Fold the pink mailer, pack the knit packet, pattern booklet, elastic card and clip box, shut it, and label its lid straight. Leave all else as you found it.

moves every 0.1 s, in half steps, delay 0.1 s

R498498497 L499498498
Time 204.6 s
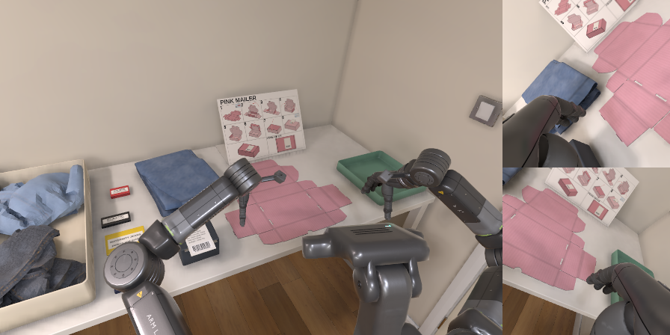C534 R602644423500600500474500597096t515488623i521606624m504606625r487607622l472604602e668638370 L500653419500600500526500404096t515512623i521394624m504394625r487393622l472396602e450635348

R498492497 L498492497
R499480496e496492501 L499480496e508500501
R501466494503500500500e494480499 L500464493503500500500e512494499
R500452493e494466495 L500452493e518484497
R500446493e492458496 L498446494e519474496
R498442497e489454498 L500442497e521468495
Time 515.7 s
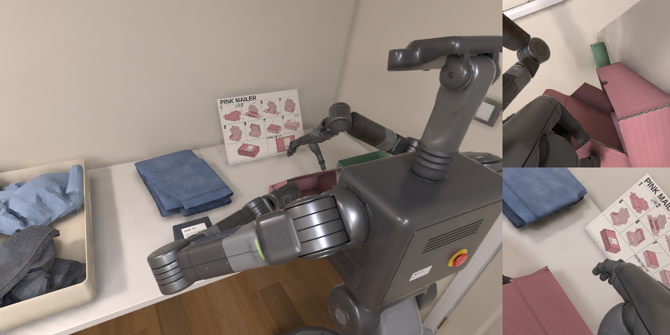C534 R558649480508599493429510570096t515473614i521621614m504622615r487623612l471618591e645628469 L542668461503532595401515498000t515470623i518456623m506455562r490457556l478458551e468641357

L496504491t500502500i500499499
L496500488t500503500i500499499
L504490468t501506500i499491500m500501502r500501502l500501501
L510480449t501510500i498477501m500501505r500502504l501502503
L507476444491496494500t500514501i497469501m500503506r500503505l501502506
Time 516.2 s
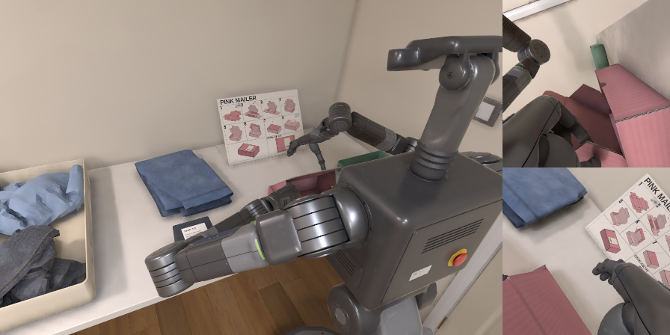C534 R558649481508599493429510570096t515472614i521621614m504622615r487623612l471618591e645628469 L541669458503533594401516498005t515473623i517451623m506455563r490457556l478458551e467640354

L495478455479490488500t500516501i499474502m500501507r500501506l500500504
L484482467472486481500t500514500i500483501m500500506l500500502
Rt500499500 L477484475469486480500t500508500i500493501m500499505r500499503l500500502
L473486480470486482500t500502500r500500502e485476479
R502502496e504496502 L474486484470486482500t500498500r500500502
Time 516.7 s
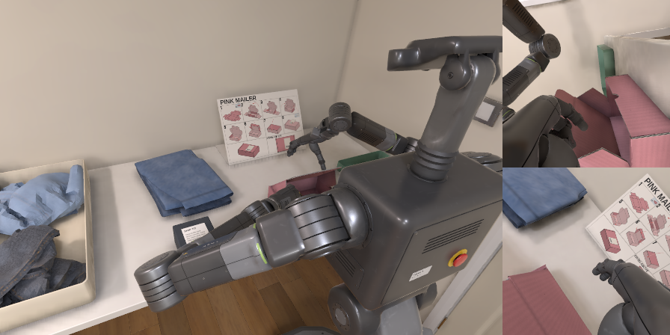C534 R558649480508599493429510570096t515472614i521621614m504622615r487623612l471618591e645628469 L539665448501547588404525487041t515493624i515417625m506457573r490459563l478460557e465637345

R507514485 L476488483470486482500l500500502
R513526474t500500499 L474486487469486480500r500501501
R516538464 L472488502469486480500r500501501
R516542464 L469488522469484480500l501501501
R514544468t501500500 L467490533469482480500
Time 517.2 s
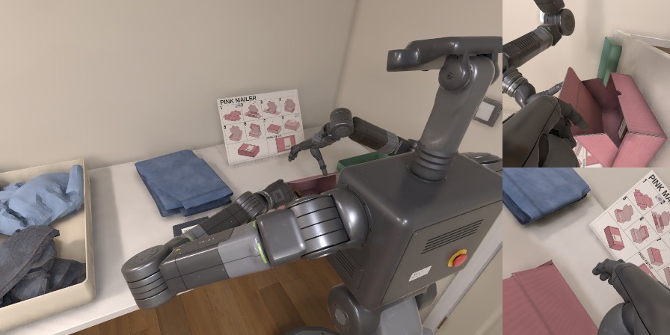C534 R559653476508599493429511570096t514472613i521621614m504622615r487623612l471618591e647630468 L532663444501568573411534469040t515491624i515416625m506456574r490460566l478460559e461630343

R515546472 L468490538467482482500
R513548474t502500500 L467490536467484482500
R513550476 L467490536469484480500
R511550480 L466490539468484479500
R509550481t502500500 L467492543467484482500
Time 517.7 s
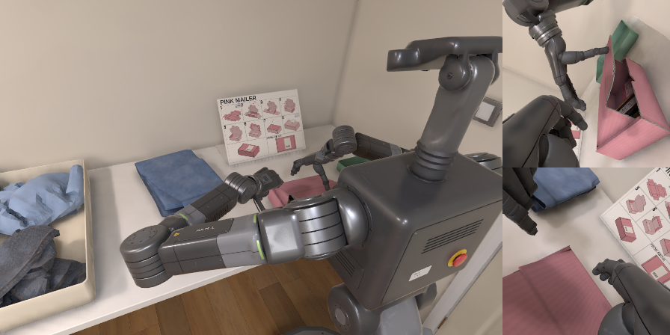C534 R562664470508599493429511570096t515472614i521621614m504622615r487623612l471618591e652636464 L524661452504585553423537447040t515491624i515416625m506456574r490460566l479461560e459624351

R507546485503500505500 L469492549468492486500
R506542488507500510500 L475496552471502491500
R507540490511500512500 L482498557473516497500
R507536490511500512500 L486498564475526503500
R504524492509500509500 L491498570476534505500
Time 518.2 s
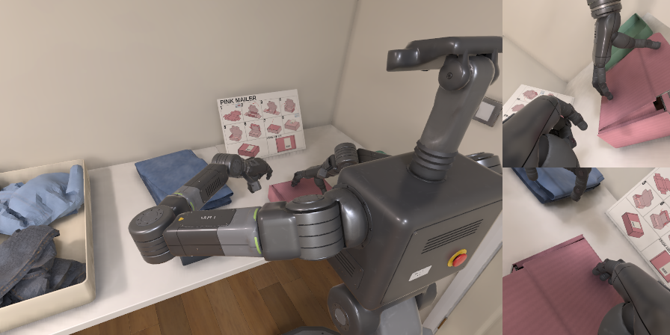C534 R564676467503600496429505570096t515472614i521621614m504622615r487623612l471618591e657642459 L517661463513595530429530436040t515491624i515416625m506456574r490460566l479461560e460622364

L496500574476534505500
L503502577475530506500
Rm501499501 L512502575473526510500
L526504575469522512500
L540506574469518515500
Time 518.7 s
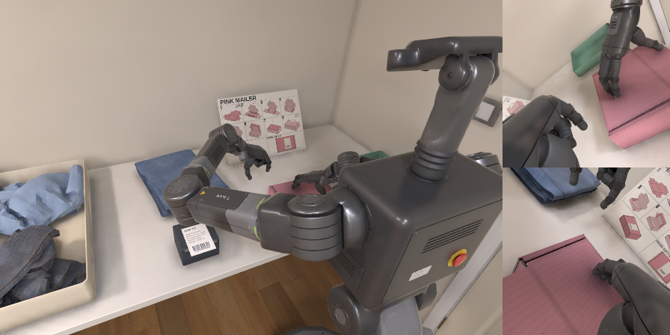C534 R564679466499600501429499570096t516472614i521621614m503622615r487623612l471618591e660644457 L516662480514599506413515453040t515491624i515416625m506456574r490460566l479461560e472621393

L561506565476512515500
Rm501499501 L576508552485506510500
L592510543e588484558
Rt500500499 L601512539
Rm501498501 L604524532
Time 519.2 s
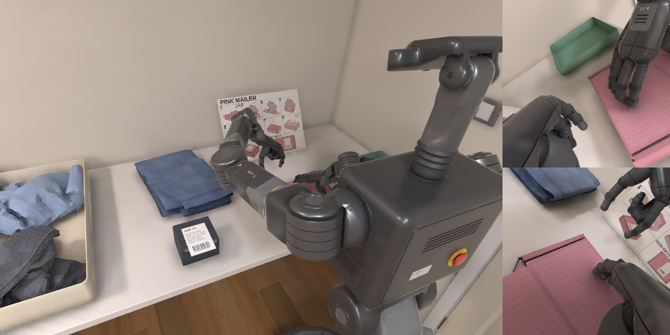C534 R564679466499600501429499570096t516472614i521621614m504623615r487623612l471618591e660644457 L531664494506599487408500460040t515491624i515416625m506456574r490460566l479461560e497614418

L595542521e574510528
L573568507e559524517
L549580497e543532506
Rt503499499 L524562493
Rm500497501
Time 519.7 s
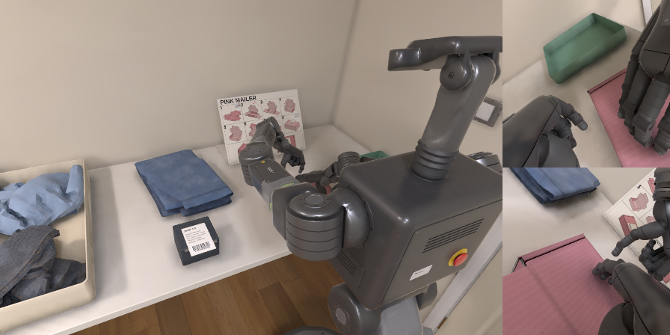C534 R564679466499600501429499570096t513473614i521621614m504623615r487623612l471618591e660644457 L551676499506599487408500460040t515491624i515416625m506456574r490460566l479461560e513617424

Rt504498499
hold
hold
Rm500498501
Rt499505503i500497501
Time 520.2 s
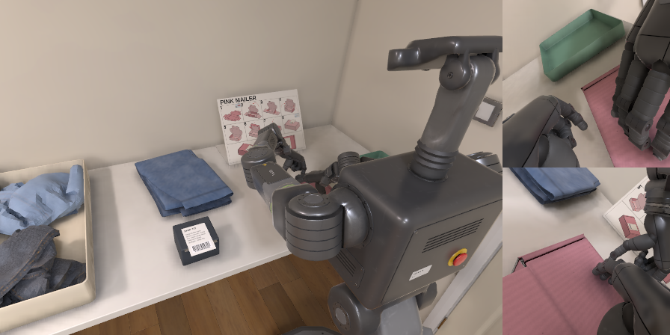C534 R564679466499600501429499570096t517471613i521621614m504622615r487623612l471618591e660644457 L553680499506599487408500460040t515491624i515416625m506456574r490460566l479461560e514619424

R497502495501500502500t499510506i500494503m500496502 L498498494
R493506490507502507500t499514507i500492503m500495501 L498498487500502500500
R490510485514502512500m500495502 L499498481
R491514484515502514500t501509504i500498501m500497501 L502498479500502500500
R491518484516502516500t503505502i500502500m500500501e517518478 L502498482
R491520487517502517500t504503501i500503499
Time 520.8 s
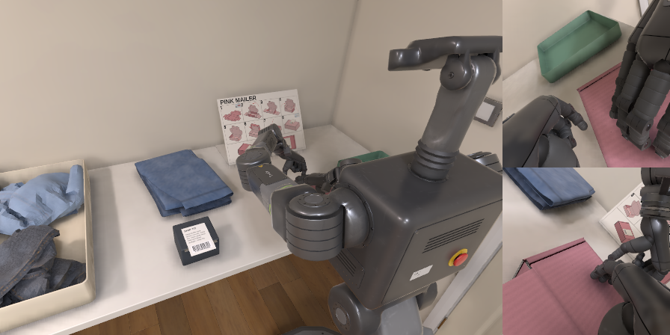C534 R563680464493599507430490570096t511477616i521614617m504618617r487623612l471618591e661647454 L553680496505599487408500461040t515491624i515416625m506456574r490460566l479461560e510620422

R492522486520500518500t504501501i500503499m501501500
R495520486520500518500t503500500i500503499m501501499 L499498498
R495520486520500518500t503499500
R496520491518502519500i501502499m500501499
R493514500516502516500i501498501m500498501r500491506l500492507
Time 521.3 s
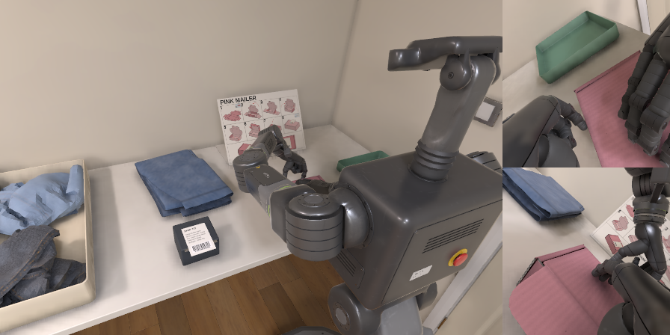C534 R561684462479596521432470567096t515475615i520619616m504620616r487623612l471618591e666652448 L553680495505599487408500461039t515491624i515416625m506456574r490460566l479461560e509621421

R490504514t499501500m500498502 Li500499500
R489490523 Lt501500501
R490482527i500499501
R490474527t497501501 Lt504500501
R490468527503500500500 Li502500500
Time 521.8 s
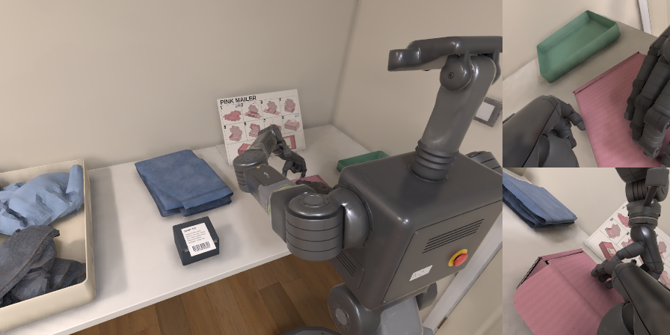C534 R559684464473592527435462566096t519473614i521618616m504619617r488616617l471611598e667653445 L552680496505599488408500460039t511490624i513416625m506456574r490460566l479461560e509620421

R490466524t496500500 Lt505501500i502502500
R492466523t496499499i500503498m500503498r500508494l500508493 Lt504495500i502508500m500500499r500500499l500499499
R491464521t495498499 Lt504488499i502514499m500500497r500500497l500500497
R492466520t495499499e492480523 Lt504487499l501500497
R492466520t495500499 Lt503492500i501506500m500500497r500500497l501500497
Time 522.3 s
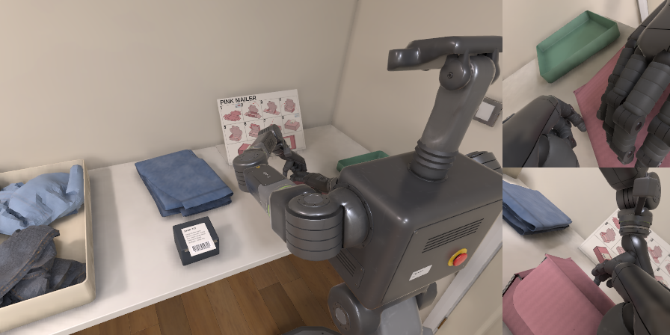C534 R558678469473592528435461566096t518472614i521620615m504621616r487620613l471617593e665651449 L553680496505599487408500461034t513488624i514421625m506456573r490460565l479461559e509620421

R492470523t495501500 Lt502500500i501499500m500500497r500500497l501500497
R490472527 Lt501504500i500496500m500500497r500500497
R488478528 Lt501505500i500495500m500500497l500499498
R490484524 Lt501506501i500495501r499499499
R494490516 Li500495501m500500501r499498500l500499500
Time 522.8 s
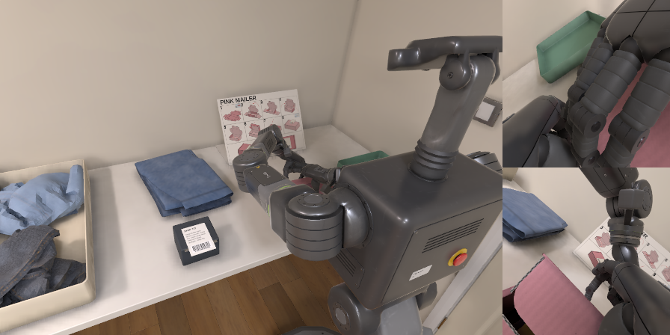C534 R555672473473592528435461566096t514472613i521621615m504622615r487622612l471618591e663647453 L553680496505599487408500461028t514483624i515423625m506456568r491460560l479461555e509620421

Rr499503499 Lt502504500m500500502r500499501l500500502
Li501496500m500500503r500500502
Rr499505498 Lt502503500r500500502l500501502
R499496506t499501500r498506497 Lm500500502r500500502
R504488492 Lm500500502r500500502l500500502
